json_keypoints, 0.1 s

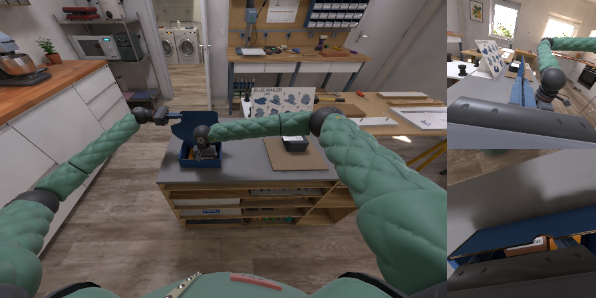R 684 82 775, 0 0 -100, 3 100 0, 98. L 810 199 1007, -3 -100 0, -100 3 -1, 2. Base. Camera 143 1 1429, 71 -2 -71, -3 -100 0
{"right": {"points": [684.4, 82.4, 894.8, 682.3, 23.5, 774.8, 686.0, 141.2, 774.8]}, "left": {"points": [813.5, 319.0, 1007.2, 798.5, 199.4, 1007.1, 820.5, 198.7, 1007.2]}, "base": [0.0, 0.0, 0.000]}

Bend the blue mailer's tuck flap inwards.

{"right": {"points": [684.5, 82.1, 884.4, 682.1, 22.8, 764.6, 685.8, 140.8, 764.3]}, "left": {"points": [809.6, 319.1, 1005.5, 795.7, 199.5, 1004.2, 815.6, 198.8, 1006.7]}, "base": [0.1, 0.0, 0.000]}
